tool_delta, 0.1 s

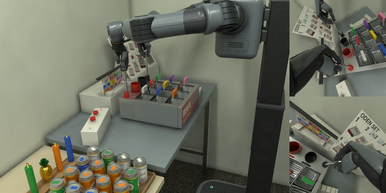R -12 449 1636, 21 97 -11, -86 23 46, 1, tips 16 37 122, 25 59 125, 6 50 122, -14 42 57. L -131 448 1389, -3 97 -23, -9 -23 -97, 0, tips 16 -39 123, 25 -62 124, 6 -44 121, -14 -43 57. Base. Camera 741, -2 40 91, 100 5 0

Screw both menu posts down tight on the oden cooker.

R500502501500510548499t507529486i498480491m500496498r500499501 L500495499501488554500t506470485i499516494m500507495r500500500 B500500500
